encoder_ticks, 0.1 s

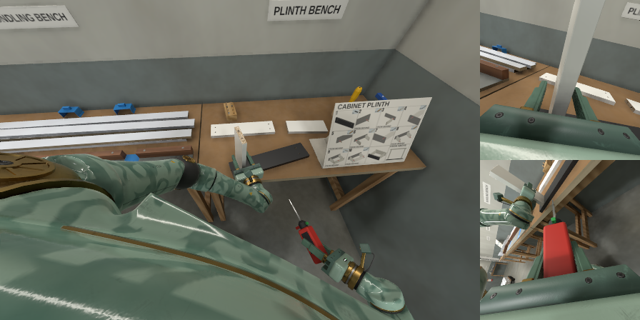R joints -20 37 -21 100 -84 44 -67, 273 -152 49, 36 84 -40, 54 -54 -64, 42. L joints 42 11 -100 66 34 -150 8, 464 203 107, 71 71 0, 71 -71 0, 50. Torso joints 461. Base. Head 25 55. Camera 96 30 667, 51 24 -82, 43 -90 0
1825,2473,1806,3188,1097,2544,1289,42,2526,2173,915,2803,2433,338,2138,50,461,0,0,2048,2336,2678

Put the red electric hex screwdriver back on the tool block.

1823,2472,1809,3187,1100,2546,1283,32,2507,2166,934,2809,2428,310,2145,50,461,0,0,2048,2336,2678
